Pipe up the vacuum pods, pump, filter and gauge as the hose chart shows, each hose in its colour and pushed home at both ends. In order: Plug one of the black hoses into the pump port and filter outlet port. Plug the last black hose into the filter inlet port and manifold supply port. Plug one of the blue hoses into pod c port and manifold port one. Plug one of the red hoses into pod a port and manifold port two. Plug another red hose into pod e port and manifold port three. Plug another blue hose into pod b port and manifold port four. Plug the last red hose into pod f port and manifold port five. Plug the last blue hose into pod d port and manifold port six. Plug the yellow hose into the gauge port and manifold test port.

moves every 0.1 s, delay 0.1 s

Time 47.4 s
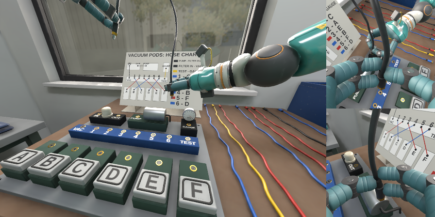C523 R503517342427527563566499575002t500487629i512504631m488509630e603464276 L473481327578561516522498403002t500512629i512495632m488491631e383475265 E500523

R447507512497505502500 L451524505503486500500
R447507512497505503500 L452524505503487499500
R448508511497504503500 L453524504502487499500
R449508512498504502500 L452524505502486499500
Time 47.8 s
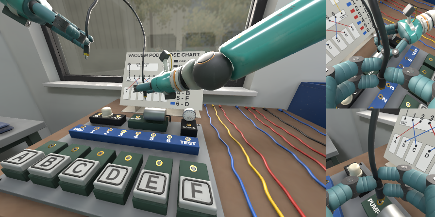C523 R480520347430528566570505571002t500487629i512504631m488509630e580466286 L452491330573559534541501409002t500512630i512495632m488491631e370476249 E500523

R453510511498504502500 L452523504502486500500
R460513510498504502500 L452524504502486500500
R468517509498503502500 L453524505503486499500
R477521509499502501500 L456522505503487499500
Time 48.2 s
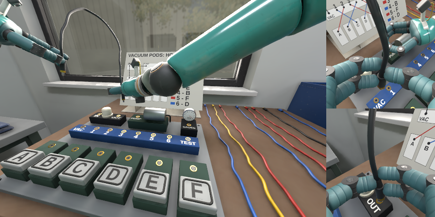C523 R460525352433528569573510567002t500487629i512504631m488509630e559471289 L431502332565557550559503420002t500512630i512495632m488491631e363476234 E500523

R485526508 L472514503501492500500
R491527506500501500500
R496518503
hold
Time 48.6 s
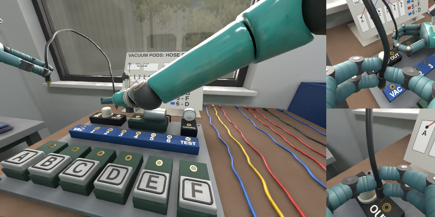C523 R452535356434528570575512565002t500487629i512504631m488509630e549482288 L419508334559555559569504427002t500512630i512495632m488491631e361475228 E500523

hold
hold
hold
hold
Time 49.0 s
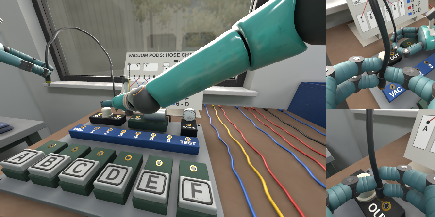C523 R452537356435528570575511565002t500488629i512504631m488509630e548483287 L419508334559555559569504427002t500512630i512495632m488491631e361475228 E500523

L500500500
R500500500
hold
Ri500490494
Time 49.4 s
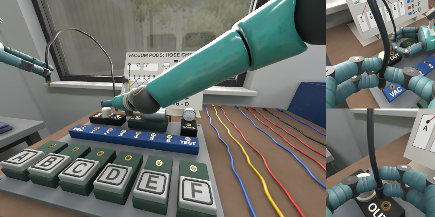C523 R452537356435528570575511565002t500488629i512505631m488509630e548483287 L419508334559555559569504427002t500512630i512495632m488491631e361475228 E500523

hold
R500501500501500499500
R500504501503498496500
R500506501504498494500
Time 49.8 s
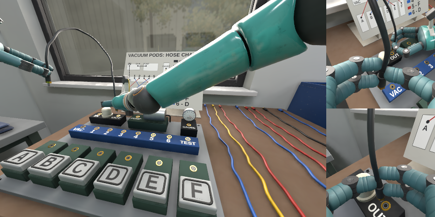C523 R452537356435528570575511565002t500488629i512505631m488509630e548483287 L419508334559555559569504427002t500512630i512495632m488491631e361475228 E500523

R500506501503498496500
R500506500501499498500
R500508500
R500507500
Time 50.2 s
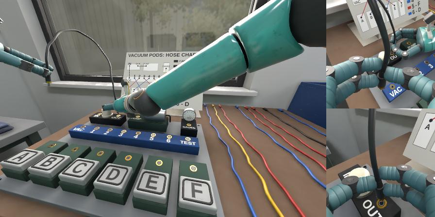C523 R452540356434529570574504568002t500488629i512505631m488509630e547484287 L419508334559555559569504427002t500512630i512495632m488491631e361475228 E500523

hold
hold
R500501500
hold
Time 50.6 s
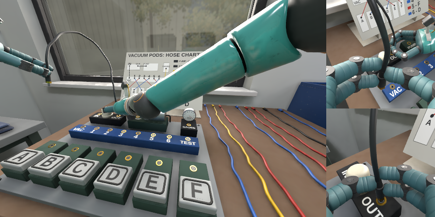C523 R452541356435529570574504567002t500488629i512505631m488509630e547485287 L419508334559555559569504427002t500512630i512495632m488491631e361475228 E500523

hold
R500506500500500499500t500513493i500489493m500490495
R500510501499500498500t500514492i500488492m500489494
R500513500
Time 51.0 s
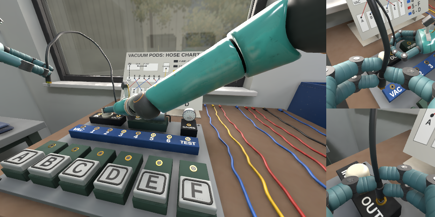C523 R452542357435529570574503567002t500488629i512505631m488509630e546486287 L419508334559555559569504427002t500512630i512495632m488491631e361475228 E500523

R500515499
R500517498
R500519498499499499500
L500499501501500500500
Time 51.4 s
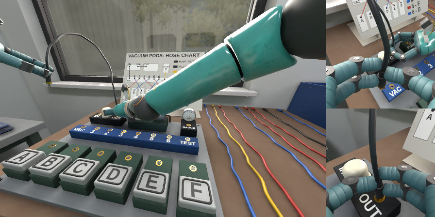C523 R452544357435530570574503567002t500488629i512504631m488509630e545487286 L419508334559555559569504427002t500512630i512495632m488491631e361476228 E500523

hold
R501512499 L499500502
R501508499
hold
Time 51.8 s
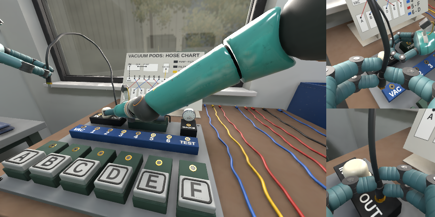C523 R452544357435530570574503567002t500488628i512504630m488509630e545487286 L419508333559555559569504427002t500512630i512495632m488491631e361476228 E500523

hold
hold
R501508500
hold
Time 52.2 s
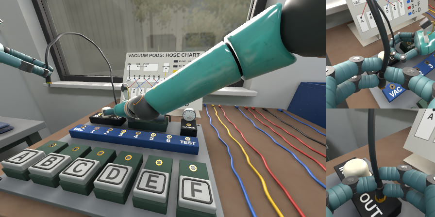C523 R452544357435531570574503568002t500488628i512504630m488509630e545487287 L419508333559555559569504427002t500512630i512495632m488491631e361475228 E500523

hold
hold
R501504500
R500500500500500500500
hold
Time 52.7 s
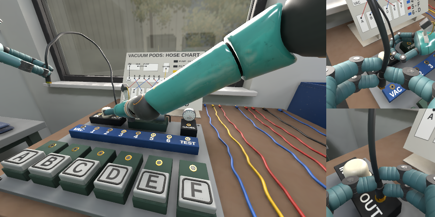C523 R452544357435531569574503568002t500488629i512504630m488509630e545486287 L419508333559555559569504427002t500512630i512495632m488491631e361475228 E500523

hold
Rt500509494i500494495m500494496
Rt500499499i500506499m500503499
Rt500493501i500513499m500509500
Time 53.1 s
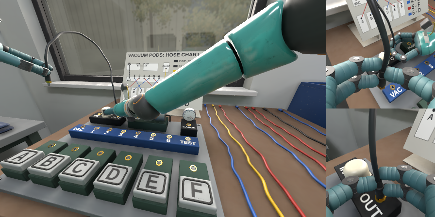C523 R452544357435531570574503568002t500488629i512505631m488509630e545486286 L419507333559555559569505427002t500512630i512495632m488491631e361475227 E500523

Rt500492502i500514500m500510501
Rt500492502
R500501500t500497500i500505501
Ri500501500m500501500
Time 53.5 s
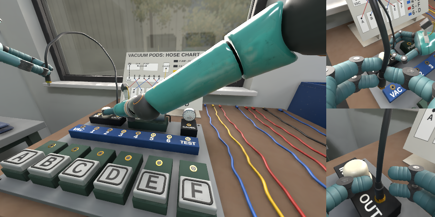C523 R452544357435531570574503568021t500480630i512518630m488518630e545486286 L419507333559555559569505427002t500512630i512495632m488491631e361475227 E500523

hold
hold
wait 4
R500502500
hold
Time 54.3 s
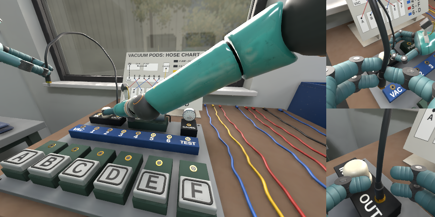C523 R452544357435531570574503568022t500480629i512519630m488519630e545486286 L419507333559555559569505427002t500512630i512495632m488491631e361475227 E500523

hold
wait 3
R502500498 L503501501
R510496490e516494504 L521507507501500498500e503506511
R519490481 L540513512503500496500
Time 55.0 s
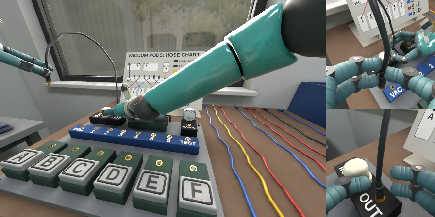C523 R452544357435531570574503568022t500480629i512519630m488519630e546486286 L419508334559555559569504427002t500512630i512495632m488491631e361475228 E500523

R524485477 L549515515504500496500
R524480475 L550514515504500496500t500491495i500509494m500508496
R526477476498499500500 L549515514503500496500
R530475478496498501500t500504500i500496500m500496500 L549516514503500496500t500489494i500510493m500509495
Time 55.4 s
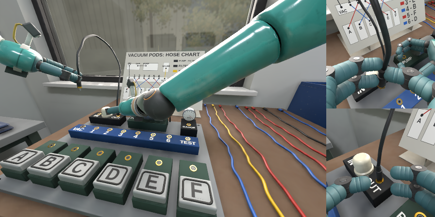C523 R461537347435531570574503567022t500480629i512519630m488519630e558478289 L439513339562548562569504427002t500512630i512495632m488491631e365483238 E500523

R535476482494497502500t500504499i500498499m500498499 L549515515504500496500t500488493i500511493m500510494
R540479486491496502500t500503500i500497500m500497500 L548516515504500496500
R545483491488495503500t500503498i500497499m500497499 L543518514503500497500
R548486494486493504500t500507496i500493497m500494497 L537520512503500497500
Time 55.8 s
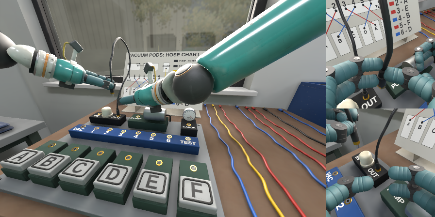C523 R476528339432535564571510570017t500483629i512517630m488517630e576465287 L460519346566541563568503427002t500512630i512495632m488491631e374494250 E500523

R550488496484492505500t500501500i500499500m500499500 L529523510t500490494i500509494m500509495
R552489497483492505500t500504499i500496499m500496499 L522525509502499499500t500492495i500508495m500508496
R552490497483492504500t500496503i500503502m500502502 L514527508501499499500
R551490497484492504500t500497502 L508528506
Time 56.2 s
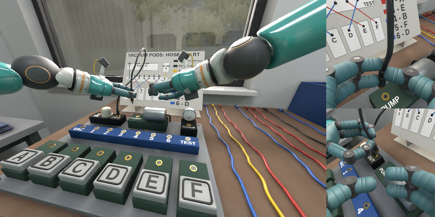C523 R497522336424543548562530572009t500487628i512513629m488513629e599461278 L474528350567536565569504427002t500512630i512495632m488491631e384505256 E500523

R551489497484492505500 L504518504
R551490497483492505500e525503478
R551490498484492505500e517498483
R550490497484493504500
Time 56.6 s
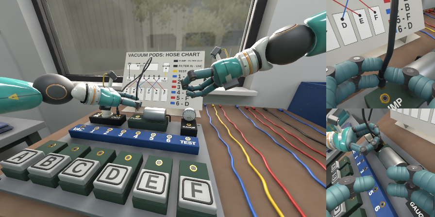C523 R519518334416547528552551568014t500484629i512515630m488515630e614463267 L476536352567536565569503427002t500512629i512495632m488491631e388509257 E500523

R549493495484494503500
R548493494485495502500 L500500500
R545496491487497499500
R543499487488500496500
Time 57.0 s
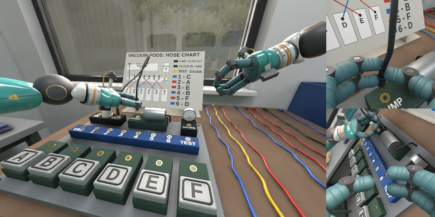C523 R541515332412547510543568559014t500484629i512515630m488515630e619462261 L476536352567536565569503428002t500512629i512495632m488491631e388509257 E500523

R540502483490504492500
R538505480492507489500e514480476
R536507477493508487500
R535508476494508485500
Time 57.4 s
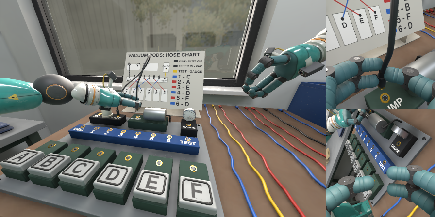C523 R559516324418557507554571545014t500484629i512515630m488515630e625456253 L476536352567536565569503428002t500512629i512495632m488491631e388509257 E500523

R535509476494509485500
R535508477494509485500
R535508477493509485500
R535508477494509485500
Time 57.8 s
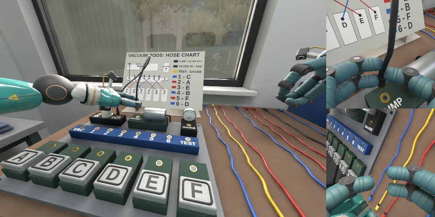C523 R574520314433574511573561530014t500484629i512515630m488515630e630450241 L476536352567536565569503428002t500512629i512495632m488491631e388509257 E500523

R535509476494509485500
R535509476494509485500
R535508477493510485500
R535508477493510485500
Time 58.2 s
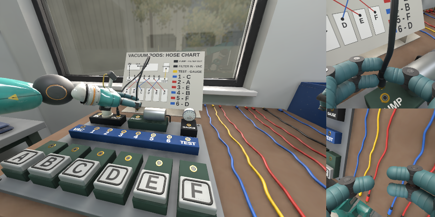C523 R590524304453587512588546514014t500484629i512515630m488515630e634447229 L476536352567536565569503428002t500512629i512495632m488491631e388509257 E500523

R535509477494509485500
R534509477494509485500
R534509477494509485500
R534510478494509486500
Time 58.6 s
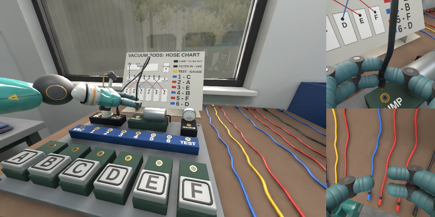C523 R606528294474596509597526497014t500484629i512515630m488515630e635447220 L476536352567536565569503428002t500512629i512495632m488491631e388509257 E500523

R531513480494508487500
R526516483495507489500
R520522486496506491500
R514527490497504493500
